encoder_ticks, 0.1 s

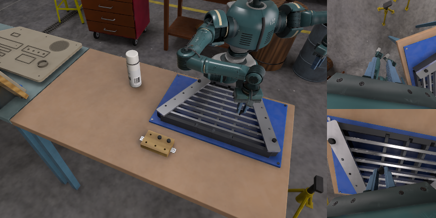R joints 92 43 -84 95 -89 98 64, 489 -207 146, 0 -1 -100, -20 -98 1, 17. L joints 123 66 -102 129 112 -96 86, 325 246 208, 0 0 -100, 38 -92 -1, 28. Torso joints 472. Base. Camera 1094 -680 936, -65 12 -75, 18 98 0
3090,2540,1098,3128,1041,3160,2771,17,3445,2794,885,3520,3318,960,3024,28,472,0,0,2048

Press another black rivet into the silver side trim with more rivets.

3089,2450,1099,3098,1039,3157,2831,0,3445,2794,885,3519,3318,960,3023,28,472,0,0,2048
